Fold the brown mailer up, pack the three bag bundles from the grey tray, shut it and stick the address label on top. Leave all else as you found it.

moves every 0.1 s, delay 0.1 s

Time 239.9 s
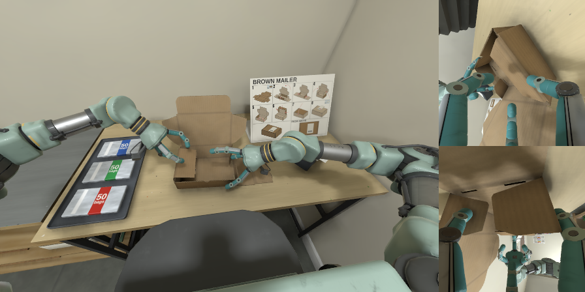C545 R506614334420557516455459421142t500419646i569541647m431540647e619575301 L463606341565575491426566510067t500538646i537478646m463478646e380559291

Lt500525502
Lt500525501
L501512500t500526501
L502521500500502498500
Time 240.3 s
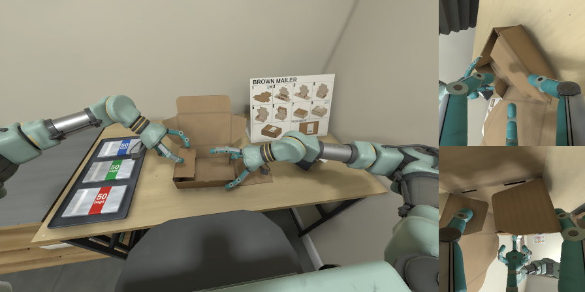C545 R506614334420557516455459421142t500419646i569541647m431540647e619575301 L463606341565575491425566510068t500540645i537478646m463478646e380558292

L502524500
L502523499
L501519499t500532503
R500500501 Lt500535504
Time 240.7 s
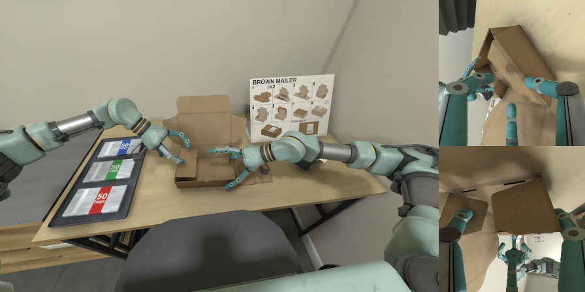C545 R506614335420557516455459421142t500419646i569541647m431540647e619575302 L463608342566575491426566510062t500532642i537478646m463478646e381560292

Lt500537504
Lt500539504
R503498499t500510500i493495500m506496499 Lt500540503
R508495495t500513500i490494500m509494499 Lt500542503
R514488491t500512500i490494500m509495499 Lt500543503
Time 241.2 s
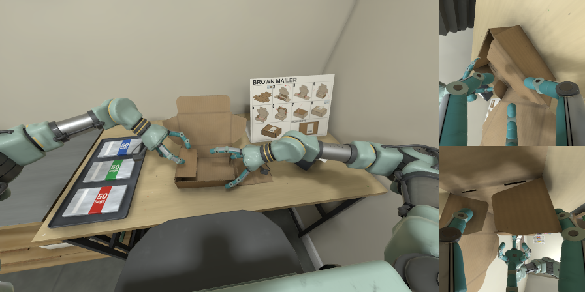C545 R507613334420557516455459421130t500428647i563537647m436537647e620574301 L463608342566575491426566510062t500532642i537478646m463478646e381560292

R518481488t500508500i491495500m509495500 Lt500544502
R517471488t500505500i491494500m510494500 Lt500545502
R511462489t500504500i490494500m511494500
R504458491501498498500t500505500i491495500m510494500 Lt500545501
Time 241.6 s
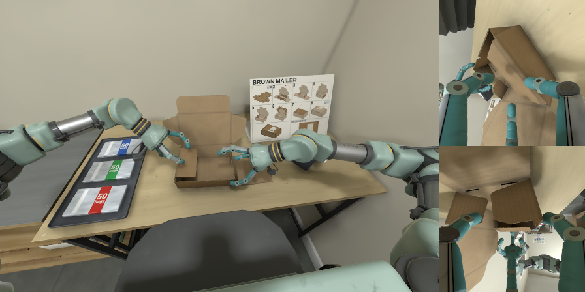C545 R512607331420557516455459421110t500436647i554531647m446531647e625569296 L463608342566575491426566510063t500533642i537478646m463478646e381560293

R498461492504496494500t500507500i496498500m504497500 Lt500545501
R494471492506493491500t500508500i496498500m503498500 L500515498502500498500t500546501
R492483494507492489500t500500501i499499500 L498512498505498498500
R491493494508492488500t500506500i485491498m516491498e483483520 L497508497508496498500
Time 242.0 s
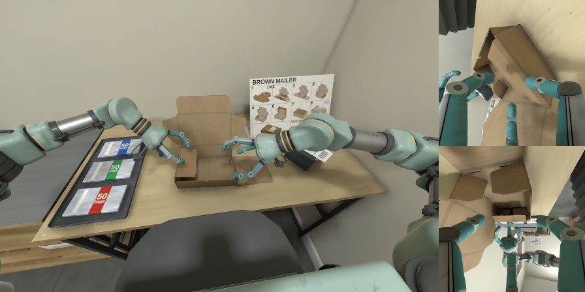C545 R512594328423562515456466417094t500444647i547527647m453527647e623562299 L463608342566575492426566511064t500535642i537478646m463478646e380560292

R489497494509491486500t500501500i499499500m501500500e482481523 L495505497509494498500
R488499493510490485500t500504499 L497507498508495500500t500543500
R488501492511489484500 L500514499505497503500
R487501492511489483500i503502500 L504519501501499505500t500534499
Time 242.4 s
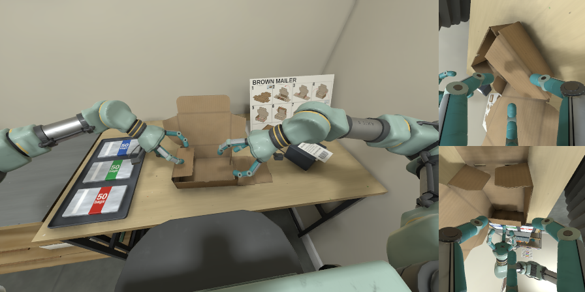C545 R509593325433572515462483409088t500446647i544525647m456526647e616556308 L462605341565576504425565511072t500546644i537478646m463478646e376558287

R488502493512489483500 L508523502500500506500t500530500
R489502494511489483500 L511522502499501507500t500511501
R489501491512489483500 L507510500500500510500t500476503
R488500487512489483500 L505507498500500513500t500470502
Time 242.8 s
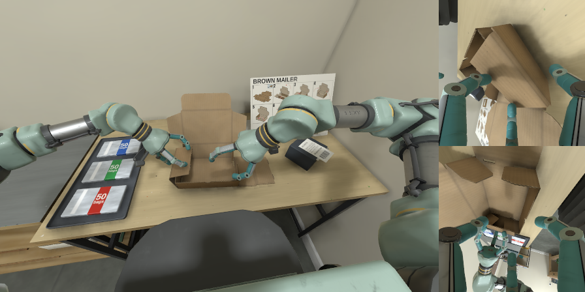C546 R505595322446583517473502404090t500447646i546526647m454527647e605547315 L464612340558581503419558510093t500573645i539471646m463478646e380557289

R487500488512489483500 L505508498500499514500t500476500i497507500
R487501490511489483500 L504510499500500517500i498509500
R488502492511489483500 L504512499499500520500i498511500
R488502491511489483500 L503513500499500523500t500498499i499514500
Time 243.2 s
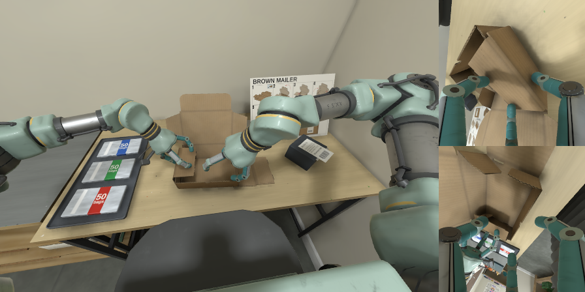C545 R501595319461589523488520403090t500447646i546526647m454527647e590537323 L466614341545589502411544508077t500545646i536467646m462475646e386552297

R488502491512489484500e450468510 L503514500499500525500t500499500i499515501m501504500
R487502491511490485500 L502516499500500522500i499516501
R488503492510491486500 Li498517501
R486504493510491487500 Li498517502m500503501
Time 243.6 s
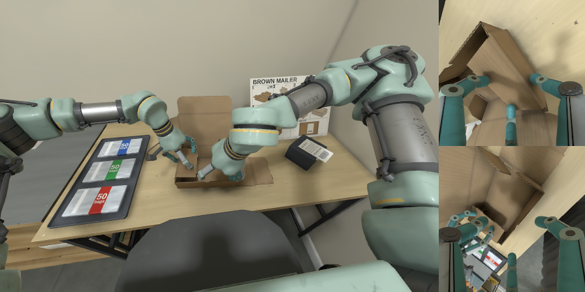C545 R497597317477592533508535407090t500447646i546526647m454527647e572527327 L467614342523597501403522507074t500544646i537471644m462478645e396544304

R483506492511490487500 Li498517502m501503501
R473510488512489489500 Li498518502
R460517482513489493500 Li498519503m501502502
R452522481513489498500 Li498520503
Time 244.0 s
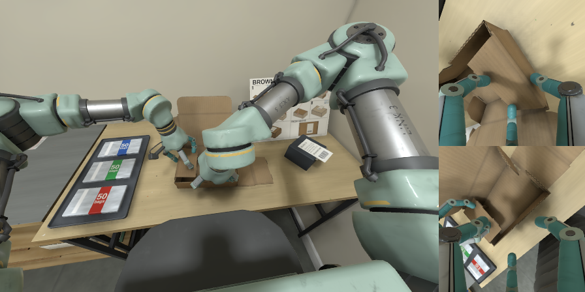C545 R491599314484590541523544413090t500447646i546526647m454527647e549522327 L467614342522597501403522507073t500544646i537472644m462478645e396544304

R452524485513491501500 Li498521502
R459522494511493503500 Lt500499499i498522502
R468520502509496504500 L497521499501501506500m500502502
R473519509507497504500 Li497524502
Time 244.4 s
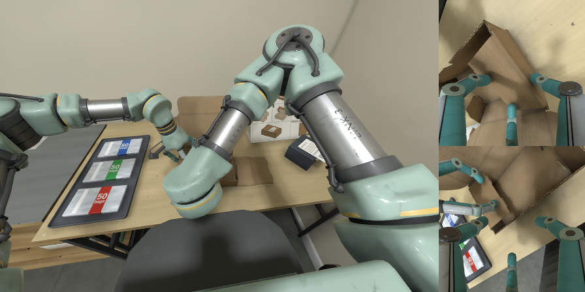C545 R475607310479582553531557424090t500447646i546526647m454527647e527526324 L468613342523597501403523507073t500544646i538472645m463478645e397544304

R476519512507497504500e477511496
R481515511506498503500e481509496 Lt500498500i497525501
R489509506 Li497526500
Li497527500m499500502
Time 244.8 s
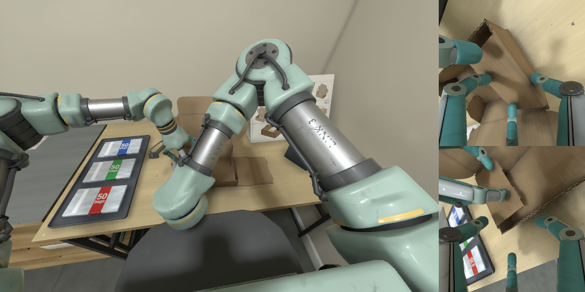C545 R467614313475577558531564429090t500447646i546526647m454527647e519530323 L468613342523597500403523507072t500545646i538474646m463479646e397544304

hold
Lt500497500i497528499m498500502
Li497529499m498499502
Li497530499
Li497530498
R500500503 Lt500496500i497531498m497498502
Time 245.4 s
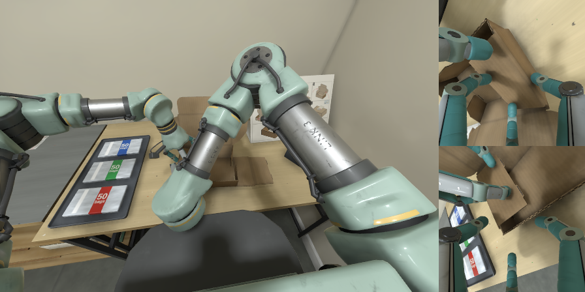C545 R466614313474577559531564430090t500447646i546526647m454527647e519530323 L468613342523597500403523506072t500545646i538475646m464480646e397544305

Li497531497m497498501
Li497532497m496497501
Lt500495500
Li497533496
Lt500495499m496497501
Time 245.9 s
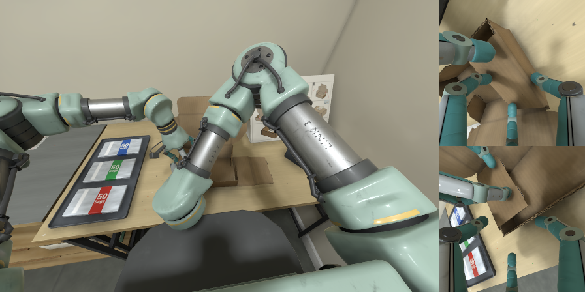C545 R466614314474577559531564430090t500447646i546526647m454527647e519530323 L468613342522597499403522506072t500545647i538475646m463479646e397544305

L494522498503502505500i497534496
L493519498503502502500t500494499m496497501
L491516498503502497500i497535496
L489512498504502491500m497498501
L487508498504501487500t500494499i498536495
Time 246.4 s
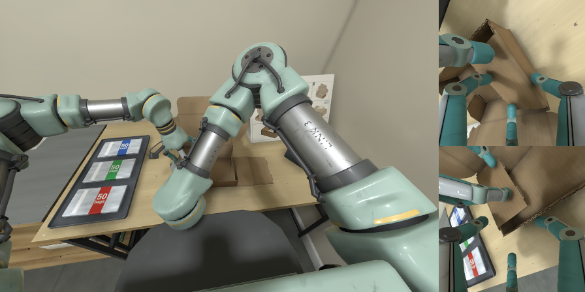C545 R466614314474577559531564430090t500447646i546526647m454527647e519530323 L467614342527596499404527505075t500544646i538475646m460476647e393547302

L485505498504500484500i497536494m501501499
L483505498504499483500i499529495m503502499
L481506498504499484500i499523496
L479507498504499484500i499520497
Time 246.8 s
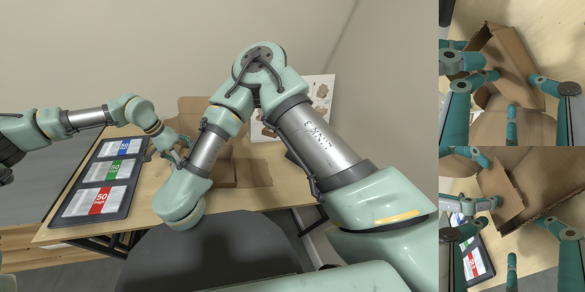C545 R466614313474577559531564430090t500447646i546526647m454527647e519530322 L464612341549587501413549503066t500541645i537491645m461477646e383554293

L476509498503499486500t500499500i500517497
L473511499503499486500i501514497
L471512499503499487500t500503501i501512498
L474512498503499488500t500504501i502509499
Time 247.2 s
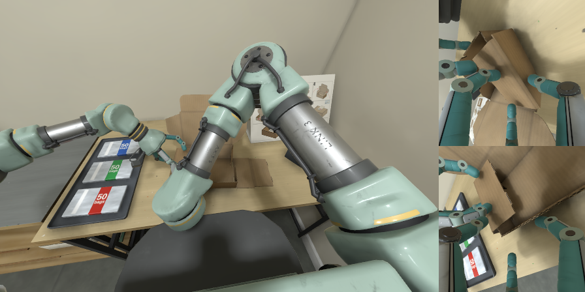C545 R467614313474577559531564430090t500447646i546526647m454527647e520530322 L456612341565576503424565502066t500540646i537490645m462478646e375562284

L481510498i502510499
L492507498502500497500t500502500i502506500
Li503502501
Li503498502
